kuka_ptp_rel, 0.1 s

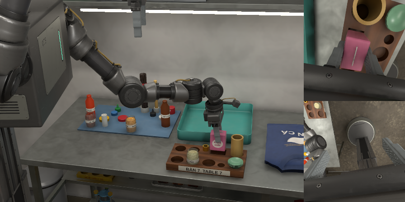R joints 157 -5 -119 99 -37 60 -154, 385 32 656, 0 0 -100, 0 -100 0, 110. L joints 34 6 14 57 -2 -84 -24, 632 381 101, 13 -2 -99, -19 -98 0, 40. Torso joints 923. Base. Camera 531 -1203 1004, -9 90 -42, 100 8 -5

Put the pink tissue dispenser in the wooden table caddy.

L: GRIP(38.8)
